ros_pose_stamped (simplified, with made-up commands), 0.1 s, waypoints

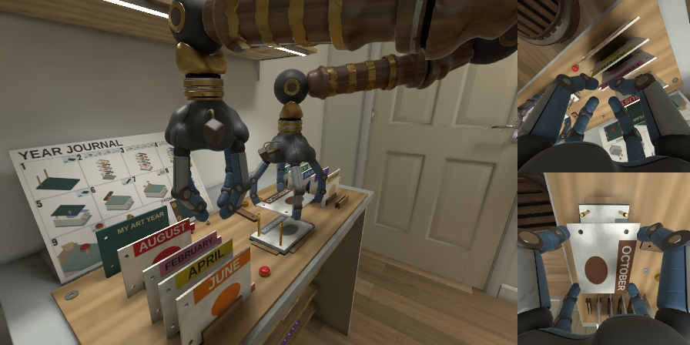R 552 -11 909, 0 -1 -100, 71 -70 0, 148, tips 0 -85 179, 83 1 179, 2 83 179, -83 -1 179. L 550 252 987, 0 0 -100, -16 99 0, 34, tips 0 26 179, 27 0 179, 0 -27 179, -27 0 179. Base. Camera 249 504 1168, 59 -75 -30, -79 -61 -1
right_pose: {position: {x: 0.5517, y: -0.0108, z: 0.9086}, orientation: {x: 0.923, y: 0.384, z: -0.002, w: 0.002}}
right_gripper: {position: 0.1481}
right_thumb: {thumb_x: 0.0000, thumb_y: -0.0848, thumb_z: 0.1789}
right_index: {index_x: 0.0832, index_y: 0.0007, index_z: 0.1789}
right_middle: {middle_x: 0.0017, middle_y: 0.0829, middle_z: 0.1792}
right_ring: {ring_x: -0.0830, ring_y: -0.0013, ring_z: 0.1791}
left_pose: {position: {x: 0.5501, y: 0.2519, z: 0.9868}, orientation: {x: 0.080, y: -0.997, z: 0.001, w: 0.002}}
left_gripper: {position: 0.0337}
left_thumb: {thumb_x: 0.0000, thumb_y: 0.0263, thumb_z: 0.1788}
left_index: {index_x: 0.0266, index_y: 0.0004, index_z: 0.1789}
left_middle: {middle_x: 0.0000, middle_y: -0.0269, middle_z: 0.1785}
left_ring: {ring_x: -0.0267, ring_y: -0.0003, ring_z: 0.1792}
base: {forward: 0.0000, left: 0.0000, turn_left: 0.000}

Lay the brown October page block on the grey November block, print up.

right_pose: {position: {x: 0.5513, y: -0.0023, z: 0.9058}, orientation: {x: 0.922, y: 0.388, z: 0.003, w: 0.001}}
right_gripper: {position: 0.1321}
right_thumb: {thumb_x: 0.0000, thumb_y: -0.0782, thumb_z: 0.1797}
right_index: {index_x: 0.0722, index_y: -0.0073, index_z: 0.1789}
right_middle: {middle_x: -0.0061, middle_y: 0.0729, middle_z: 0.1792}
right_ring: {ring_x: -0.0717, ring_y: 0.0054, ring_z: 0.1791}
left_pose: {position: {x: 0.5502, y: 0.2522, z: 0.9867}, orientation: {x: 0.080, y: -0.997, z: 0.001, w: 0.002}}
left_gripper: {position: 0.0326}
left_thumb: {thumb_x: 0.0000, thumb_y: 0.0264, thumb_z: 0.1780}
left_index: {index_x: 0.0263, index_y: 0.0006, index_z: 0.1781}
left_middle: {middle_x: 0.0001, middle_y: -0.0271, middle_z: 0.1785}
left_ring: {ring_x: -0.0268, ring_y: -0.0002, ring_z: 0.1791}
base: {forward: -0.0003, left: -0.0006, turn_left: 0.000}
